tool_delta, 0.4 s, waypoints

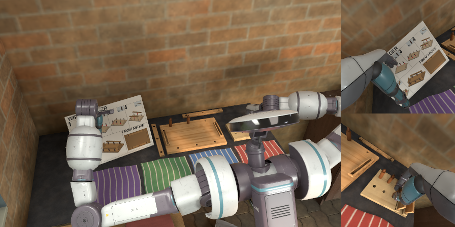R 455 1176 1339, 0 100 0, -23 0 97, 7, tips 22 42 153, 30 69 154, 6 71 155. L -363 1014 1123, 0 100 0, 22 0 -97, 119, tips 21 14 152, 30 -130 154, 6 -130 154. Base. Camera 1261, -1 63 77, 100 1 0

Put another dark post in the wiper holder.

R563505468500500500493t501508498i500497499m501496499
